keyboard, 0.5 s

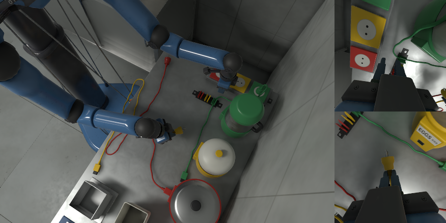R -22 1110 288, 41 90 13, 33 -1 -95, 10. L 216 1091 498, 0 100 0, -37 0 -93, 28. Base. Camera 1174, -3 94 33, 100 4 0

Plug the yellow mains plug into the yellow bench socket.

R> d15 f42 w16 q6 x2
